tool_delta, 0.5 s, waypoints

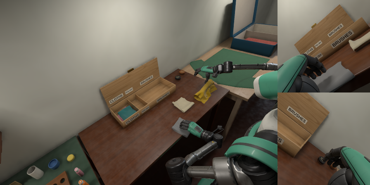R 379 707 905, -21 95 24, -61 -32 73, 79, tips 15 0 125, 21 94 125, 3 94 125, -13 94 121, -28 96 107. L 205 882 587, -43 77 48, 52 64 -56, 57, tips 15 -11 125, 21 -83 126, 4 -83 125, -12 -81 122, -27 -83 111. Base. Camera 1692, -10 65 75, 99 15 0

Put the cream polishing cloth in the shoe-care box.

R500500500t500501500i500500500m500500500r500500500l500500500 L500504493500500500480t500490500i500511500m500510500r500510500l500492498 B500500500
